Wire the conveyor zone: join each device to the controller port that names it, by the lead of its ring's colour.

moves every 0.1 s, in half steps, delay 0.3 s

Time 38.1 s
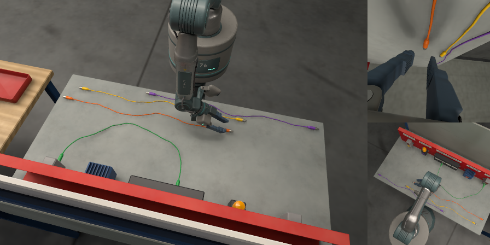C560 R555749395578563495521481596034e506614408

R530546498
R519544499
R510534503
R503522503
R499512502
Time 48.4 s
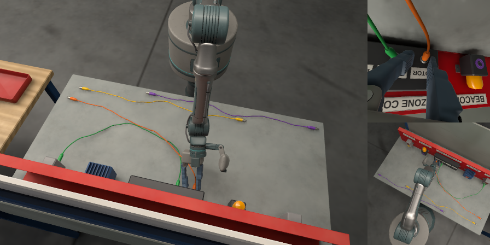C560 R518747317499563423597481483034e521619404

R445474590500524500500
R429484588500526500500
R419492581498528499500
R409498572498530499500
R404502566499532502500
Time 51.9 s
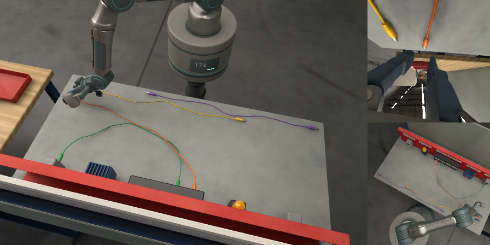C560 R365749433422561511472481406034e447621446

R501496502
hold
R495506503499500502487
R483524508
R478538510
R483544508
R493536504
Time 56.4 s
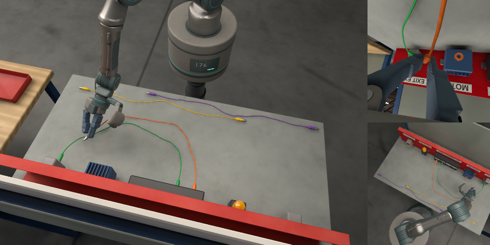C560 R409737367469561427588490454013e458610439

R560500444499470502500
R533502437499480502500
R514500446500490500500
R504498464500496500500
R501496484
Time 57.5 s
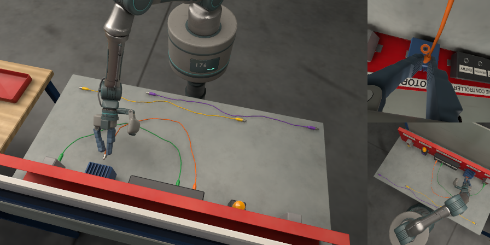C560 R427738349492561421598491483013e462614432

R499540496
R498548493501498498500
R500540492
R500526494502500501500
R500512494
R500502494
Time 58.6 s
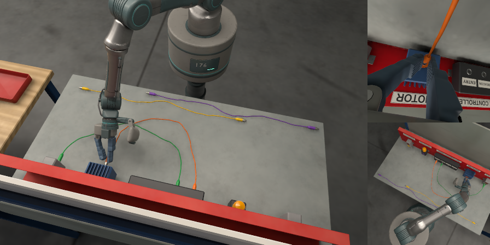C560 R426750345493562422598491484013e460625429

R501496496
hold
hold
R499496496
R500496492
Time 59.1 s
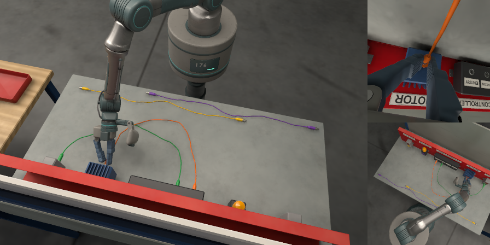C560 R425750343493563422598491484013e461626428

R499494489
R499494489
R498494487
R498494485
hold
hold
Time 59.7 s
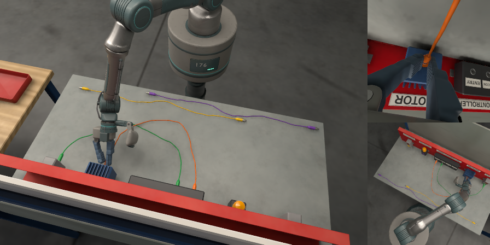C560 R425750341493563423598491484013e461626427

R502496499
R503496505
R504496507
hold
hold
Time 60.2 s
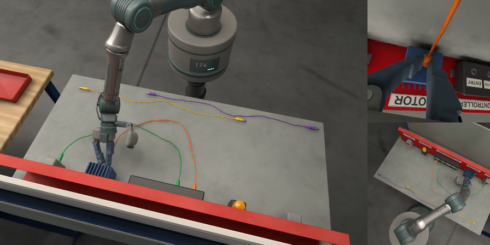C560 R425750341493563422598491484013e461627427

R505496505500500500521
R507496504
hold
hold
hold
hold
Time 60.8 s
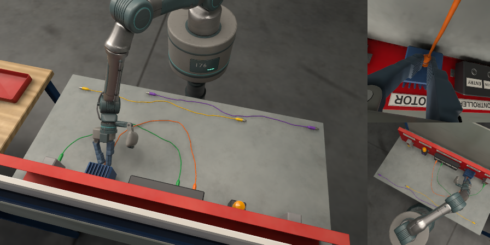C560 R425750341493562422598491484016e461626427

hold
R501496502
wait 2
R505476510
R513456520500498500500
R528444539500494500500
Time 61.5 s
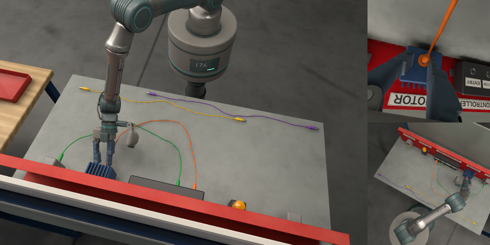C560 R425750341493562422598491484034e461626427

R546450559500488500500
R561462570501482498500
R575474573499476498500
R586484568499472498500
R595492561501470498500
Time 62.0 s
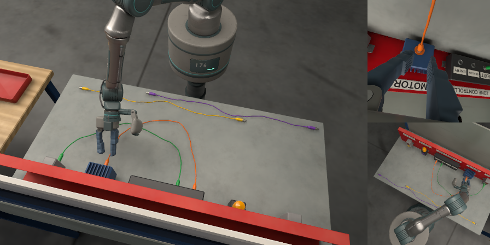C560 R434738352499562422599491492034e463612433

R604498551501468496500
R608502545501466496500
R608506544501466496500
R609506542501466496500
R609504540499466498500
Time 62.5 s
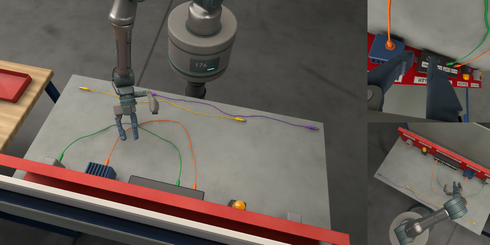C560 R456736366519562424598489515034e464605436

R609504542501466498500
R609506542501466496500
R609506542501466496500
R608506544501466496500
R606504543501466498500
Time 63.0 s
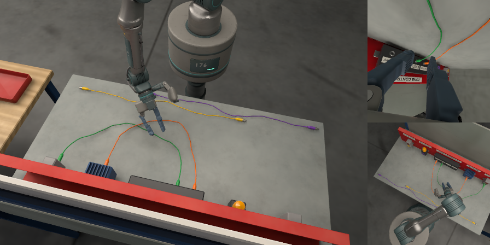C560 R485738377541562433589488544034e468604433

R606504543502466499500
R606504543503468497500
R604504542501468496500
R604504544501466498500
R604504544502466499500
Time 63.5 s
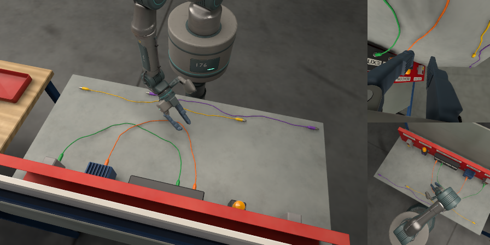C560 R516740389562562452569485570034e478605425

R604504544502468499500
R604504542502468499500
R604504542502468499500
R602508542501468498500
R599514541501472498500
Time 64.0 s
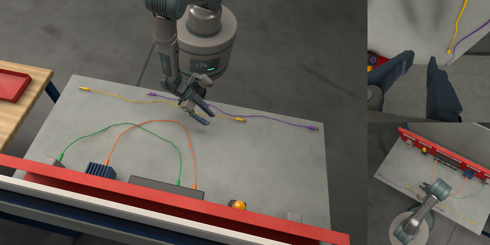C560 R544742400574561474545483588034e494607415

R586518533502478499500
R572520525502484499500
R551518517501490498500
R534514512500494500500
R515506506
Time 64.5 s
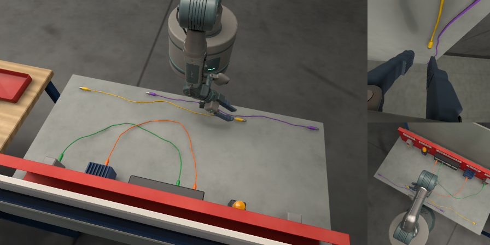C560 R566746409579561492524481595034e512611408

R505500504
hold
hold
hold
hold
R498498501
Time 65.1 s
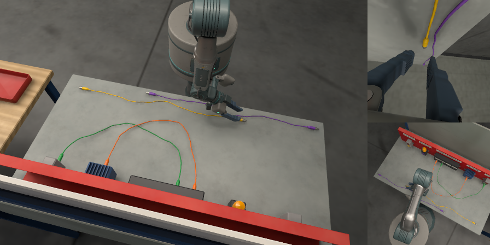C560 R573748411579561495520481596034e520614406

hold
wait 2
R515518498499500498487
R528536496
R528546496
R517544499
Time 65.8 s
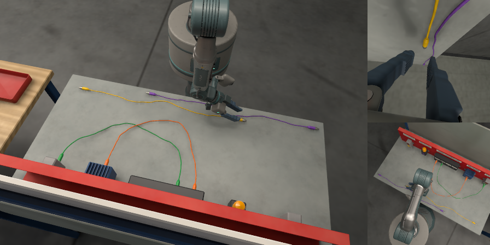C560 R573749410579561495521481596034e520614406

R508534502
R501522502
R499512502
R499506502
hold
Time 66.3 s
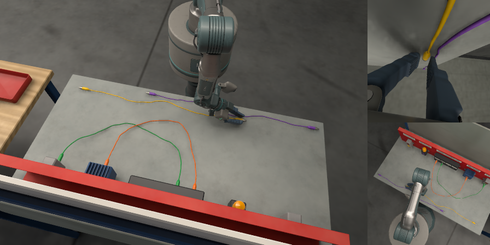C560 R578761409580560495520481596021e525628401

hold
R501502502502500501480
R501500502
hold
hold
hold
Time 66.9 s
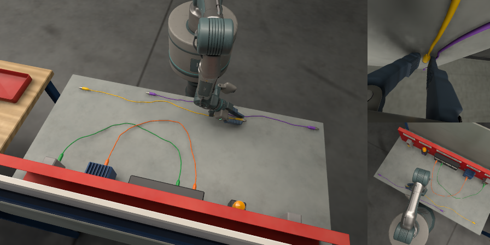C560 R578761409580560495520482596020e525628401

hold
R505478491500506500500
R509458477498514501500
R515440461496522501500
R521434448496528501500
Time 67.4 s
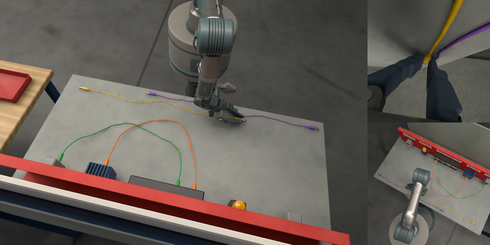C560 R578761409580560495521481596013e525628401

R526444437496532501500
R531460430496536501500
R532476424496538501500
R533484422494538500500
R533488422494536500500
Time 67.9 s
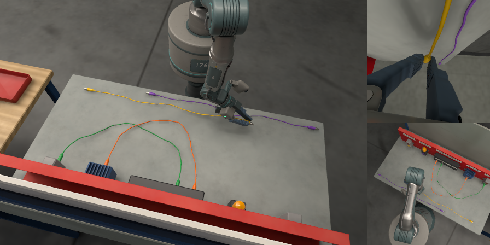C560 R584746393574561471547484587013e536612407

R530488423495536503500
R530488423495538503500
R530488423497538503500
R530490423496538505500
R530490423496538505500
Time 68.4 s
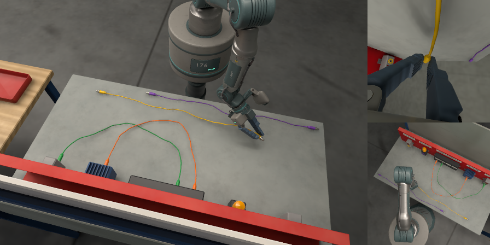C560 R592743372559561446574488567013e553609411

R530488425496538505500
R528488425496538505500
R527488427497538503500
R526490431497536503500
R523490436499532504500
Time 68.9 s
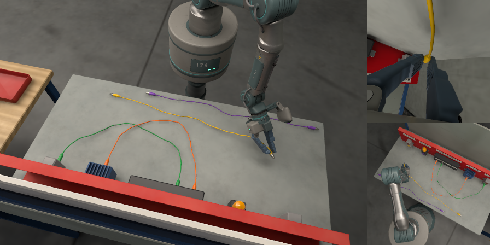C560 R601741351534561428592493538013e568609417

R521490440499530504500
R520490443499528504500
R519490447499526504500
R517490449499526504500
R515492448499524502500
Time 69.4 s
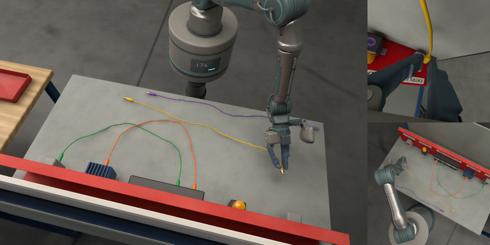C560 R607739333509561421600497508013e578614420

R511492439499522502500
R507494431499520502500
R501496430499516502500
R496498432498510501500
R492498448498506499500
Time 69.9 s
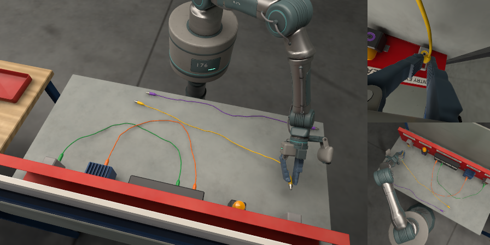C560 R612738318491561421599499488013e583622420

R491498466
R494496484
hold
hold
hold
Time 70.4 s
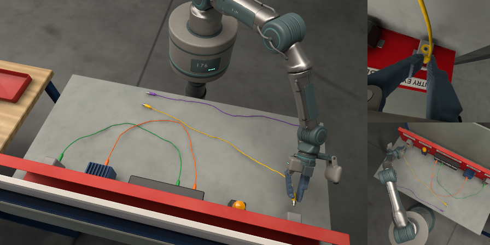C560 R611738304485561422598500481013e582636415

hold
R495498503
R493496504
hold
hold
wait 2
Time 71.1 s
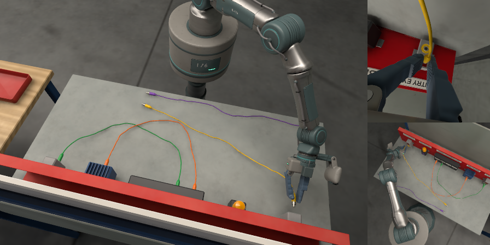C560 R611738304485561422598500481013e582636415

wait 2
R494520498
R493542496502500501500
R491550493
R494540492501498498500
R493526494
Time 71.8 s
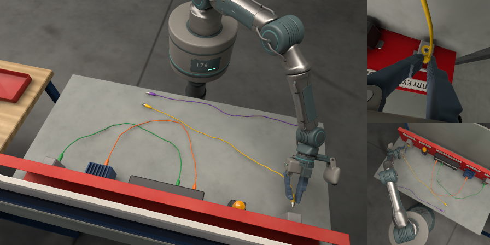C560 R610743303485561422598500481013e581640414

R493512494
R493504494
R494498492
R495496490
R495496490
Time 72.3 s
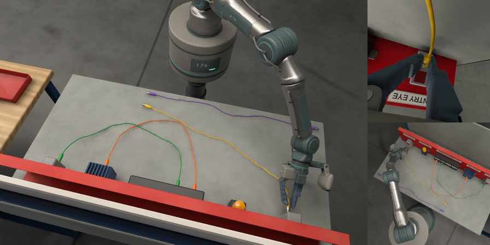C560 R610750301486562423598500482013e581647413

R494496492
R494496492
hold
hold
hold
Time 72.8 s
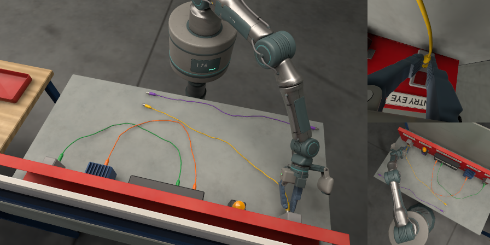C560 R609751298486562423598500482013e580650412

R495494495
R495494490
R493494488
R493494488
R492494485
R492494483
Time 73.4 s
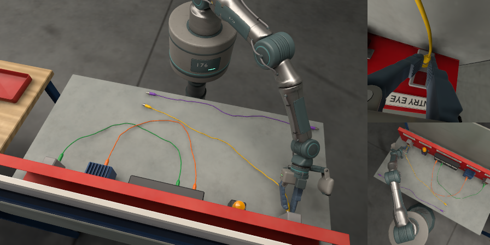C560 R609751297486562423598500482013e579652412

R492492483
hold
hold
hold
R494494500
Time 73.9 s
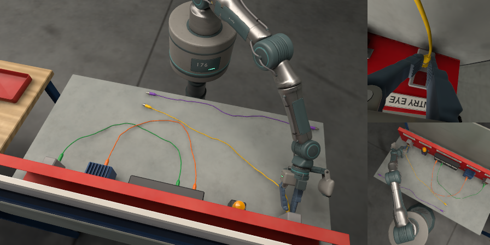C560 R609751296486563423598500482013e579653411

R496494507
hold
R496494507
hold
R496496507
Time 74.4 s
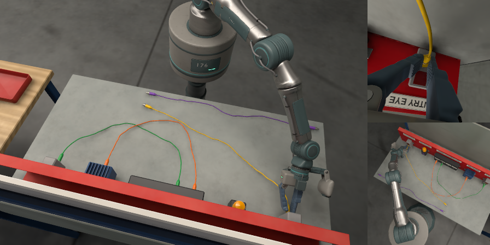C560 R609751295486562423598500482013e579652411

R496496507500500500521
R498496506
hold
hold
R497496503
hold
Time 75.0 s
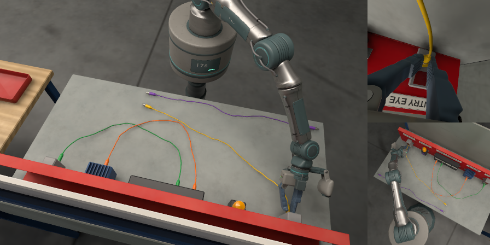C560 R609750295486562423598500482014e579652411

hold
hold
hold
R501476511
R503456520
R492444541500506500500
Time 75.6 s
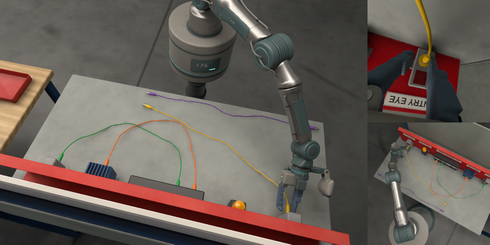C560 R609750296486562423598500482034e579652412

R475452566500514500500
R459462584501520498500
R449474591501524496500
R437482590501526498500
R426490583501530498500
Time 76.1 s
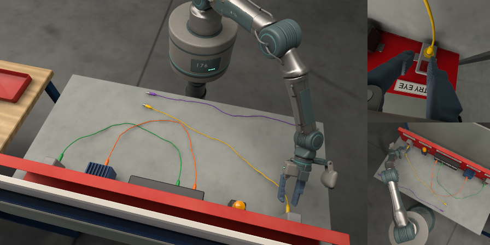C560 R608741304483562423598499478034e581637414

R416496576499532498500
R411498572499532498500
R405502569501532498500
R404502566501534498500
R404504566499534498500
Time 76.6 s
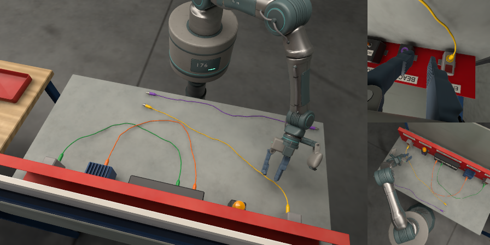C560 R589737328465562429588496453034e580618420

R406504567499534498500
R406504567499534498500
R406504567499534498500
R406504567499532498500
R408504567499532498500
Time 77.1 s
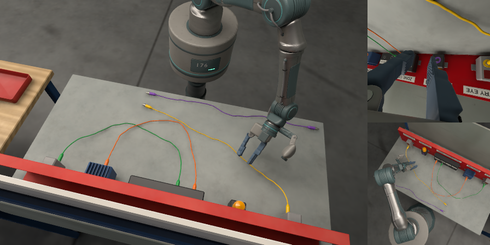C560 R564738346448562442571493430034e575612420

R408502565498534499500
R408504565498534499500
R408504567498532499500
R408504567499532498500
R410502568499532498500
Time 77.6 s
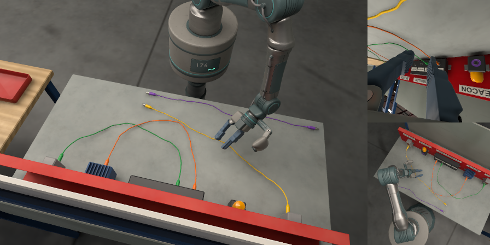C560 R543739361436563456550490414034e569609418

R410502566498532499500
R412504566498532499500
R412504568498532499500
R412502568498532499500
R412502566496532501500
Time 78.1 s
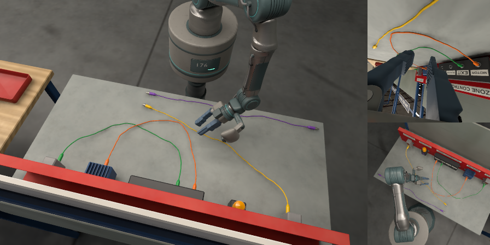C560 R519741379427563475522487403034e559607415

R412504566496530501500
R412504568498530499500
R414502569498532499500
R414504567498532501500
R414508567498528501500
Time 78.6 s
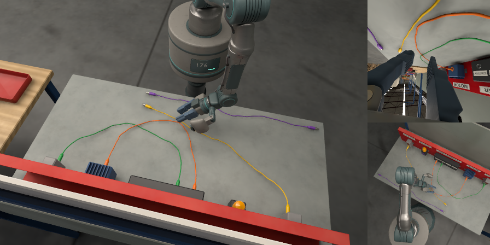C560 R495742397423563495493484402034e543606410

R417512564498526501500
R428518556498520501500
R443520546499514502500
R461516535499510502500
R475510522499506502500
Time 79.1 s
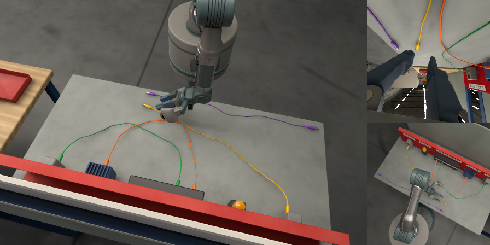C560 R472744414424564515467482407034e521608408

R488504513
hold
hold
hold
R502498501
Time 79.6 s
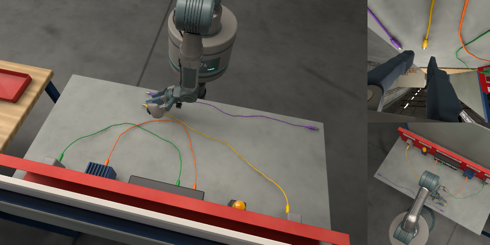C560 R461749422425563521459481411034e510613408

hold
R506498502
R506498500
R504498501
hold
hold
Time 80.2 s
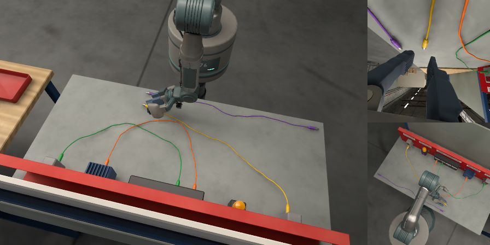C560 R462749422425563521459481411034e510613408

R487516509498500499487
R475534516
R475544516499502498500
R485544510
R494534507500500500500
R501522502
